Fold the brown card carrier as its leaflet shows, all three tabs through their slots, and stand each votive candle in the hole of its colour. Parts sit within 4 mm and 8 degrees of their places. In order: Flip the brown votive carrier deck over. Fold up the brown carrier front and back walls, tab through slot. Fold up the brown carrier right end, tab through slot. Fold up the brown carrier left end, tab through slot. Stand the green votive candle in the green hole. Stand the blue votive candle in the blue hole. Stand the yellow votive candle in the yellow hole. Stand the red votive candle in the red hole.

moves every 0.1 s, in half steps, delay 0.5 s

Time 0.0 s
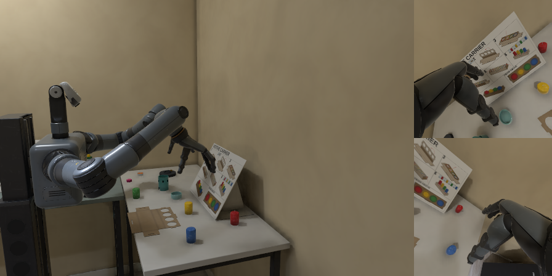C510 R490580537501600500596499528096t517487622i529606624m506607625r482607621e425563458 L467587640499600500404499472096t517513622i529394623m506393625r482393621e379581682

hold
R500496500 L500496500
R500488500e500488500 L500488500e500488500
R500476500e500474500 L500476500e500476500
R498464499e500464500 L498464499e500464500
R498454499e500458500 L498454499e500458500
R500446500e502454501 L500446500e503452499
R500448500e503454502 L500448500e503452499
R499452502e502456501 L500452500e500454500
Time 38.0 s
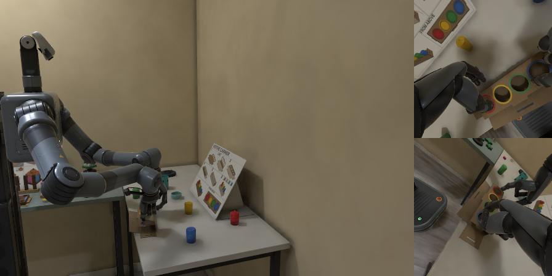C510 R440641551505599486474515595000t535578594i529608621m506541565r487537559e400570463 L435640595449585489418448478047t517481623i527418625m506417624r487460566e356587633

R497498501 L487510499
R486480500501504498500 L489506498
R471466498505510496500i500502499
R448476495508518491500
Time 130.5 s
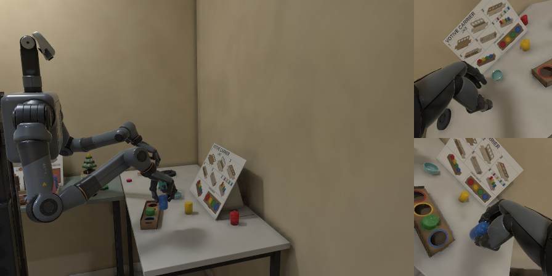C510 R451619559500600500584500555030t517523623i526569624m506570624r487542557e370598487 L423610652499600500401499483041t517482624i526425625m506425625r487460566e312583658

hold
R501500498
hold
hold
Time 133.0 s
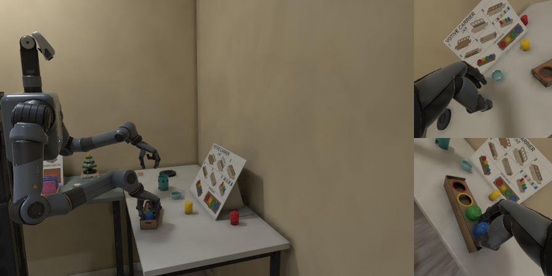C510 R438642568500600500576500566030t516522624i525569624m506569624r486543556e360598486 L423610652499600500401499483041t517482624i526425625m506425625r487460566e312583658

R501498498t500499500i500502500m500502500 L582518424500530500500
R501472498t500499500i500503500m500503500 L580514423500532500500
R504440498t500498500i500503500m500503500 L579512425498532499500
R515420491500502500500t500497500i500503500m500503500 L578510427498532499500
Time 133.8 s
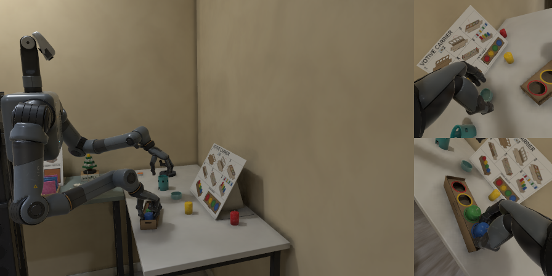C510 R438638568500600500576500566035t516519624i526571624m506572624r486543556e361598485 L445615633498600500401498513055t517489624i527417625m506417625r487460566e338583655

R578464448500510500500r500500504 L565536439499524497500
R575466450500510500500r500500503 L561542442501524498500
R563460457498508499500 L552542448500522500500
R537472476498506499500 L532528468498512499500
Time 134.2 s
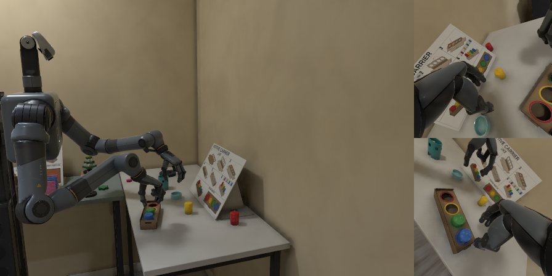C510 R445620563500600500578500563040t516518624i526574625m506574624r487541561e369597485 L461618618499600500406499535055t517489624i527417625m506417625r487460566e356579648

L510510488499504497500
R497498501
hold
hold
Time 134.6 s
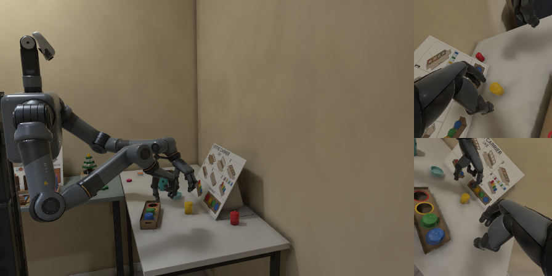C510 R461611552499600500582501557040t516518624i526575625m506575624r487540566e379595485 L475626605498600500414499551055t517489624i527417625m506417625r487460566e371574638

hold
hold
hold
L499522497
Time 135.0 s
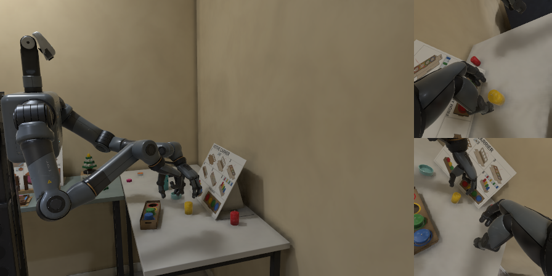C510 R464609550500600500583500555040t516518624i526575625m506575624r487540566e380595485 L477629602499600500416499554055t517489624i527417625m506417625r487460566e372573636

L499544494
L498550492
L500542493
L499538497
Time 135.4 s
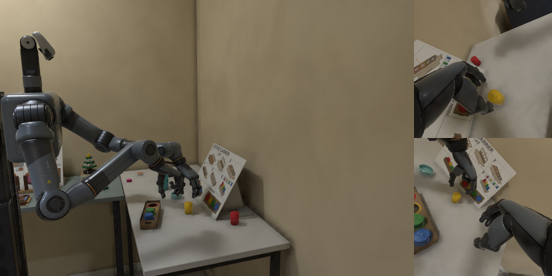C510 R464609550500600500583500555040t516518624i526575625m506575624r487540566e380595485 L477629602499600500416499554055t517489624i527417625m506417625r487460566e372573636

L498532499
L499518502
L500506500
hold
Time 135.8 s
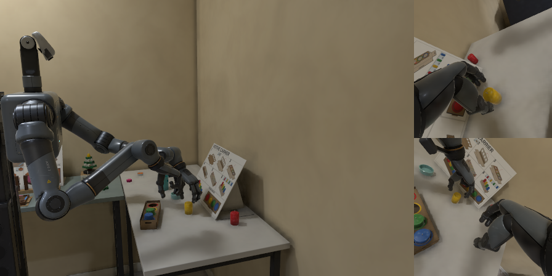C510 R464609550500600500583500555040t516518624i526575625m506575624r487540566e380595485 L477637601499600500416499554055t517489624i527417625m506417625r487460566e372575632

hold
Lt500495500i500502500m500503500
Lt500493500i500504500m500506500
Li500504500
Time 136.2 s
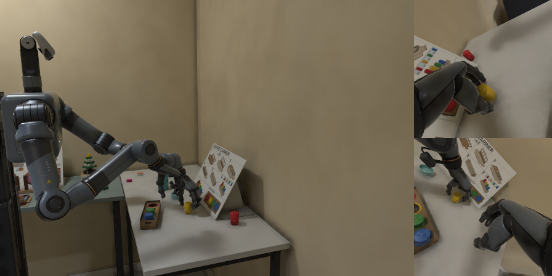C510 R464609550500600500583500555040t516518624i526575625m506575624r487540566e380595485 L477643601499600500416499554055t517489624i527417625m506417625r487460566e373575630

Lt500496500i500505500m500506500
Lt500496500i500505500m500506500
Li499506500m500506500
Lt500496500i499506500m500506500
Lt500495500i499506500m500506500
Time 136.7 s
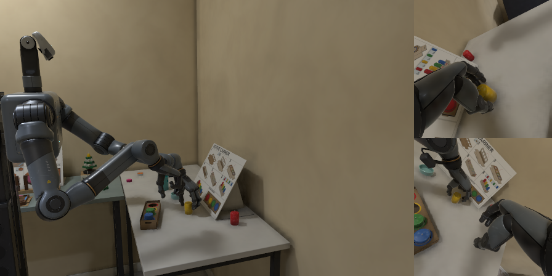C510 R464609550500600500583500555040t516518624i526575625m506575624r487540566e380595485 L477643601499600500416499554047t517484624i527420625m506421625r487460566e373575630

Lt500500499i499506499m500502499
Li499506499m500501499
Lt500493499i500502500m500504499
Lt501486498i500503500m500506499r500500498
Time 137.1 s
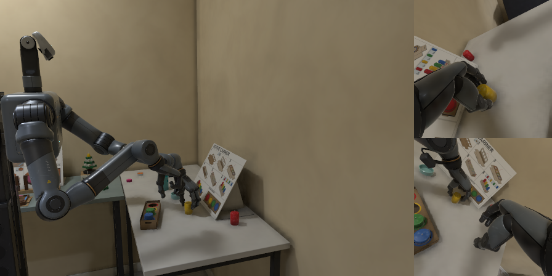C510 R464609550500600500583500555040t516518624i526575625m506575624r487540566e380595485 L477643601499600500416499554037t517480624i526426625m506428625r487460566e373575630

Lt501484497i500504499m500507498r500500497
hold
Li500506498m500508497r500500497
Lt501488498r500500497
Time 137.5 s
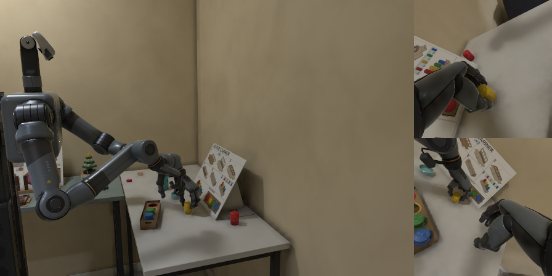C510 R464609550500600500583500555040t516518624i526575625m506575624r487540566e380595485 L477643601499600500416499554034t517481624i525432625m506430625r487460566e373575630

hold
L500494500r500500497
L500468500
L496440500
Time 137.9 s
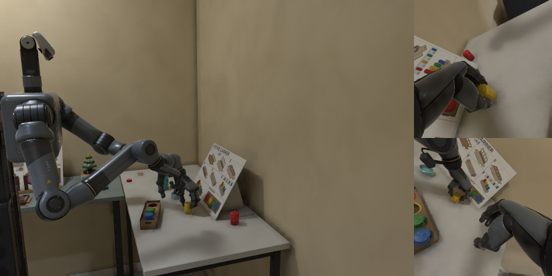C510 R464609550500600500583500556040t516518624i526575625m506575624r487540566e380595485 L477643601499600500416499554031t517478623i526431625m506430625r487460563e373575630

L479424499r500499498
L460420496t501486497
L439424492t501484497m500508497
L423434486t501483496i500506499m500509497r500499499
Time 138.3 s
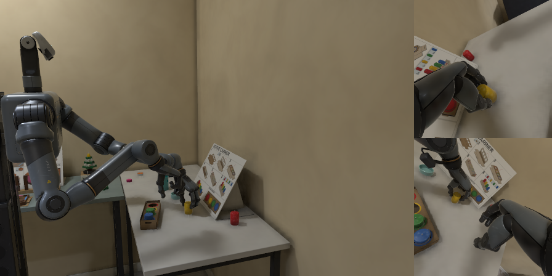C510 R464609550500600500583500555040t516518624i526575625m506575624r487540566e380595485 L477642601499600500416499554031t517479624i526431624m506431625r487460560e372575631

L410458485499498502500t501482496i499507499m500510497
L401482484r500499499
L403508485r500499499
L410528485
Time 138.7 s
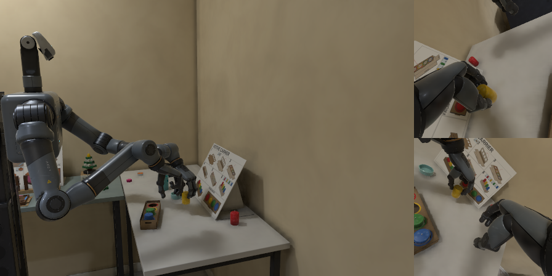C510 R464609550500600500583500556040t516518624i526575625m506575624r487540566e380595485 L472626600500600500416500554031t517479624i526431624m506431625r487459558e365577640

L419544486501500503500
L432548487
L459532493
L485512497t502485497i500506498m500509497
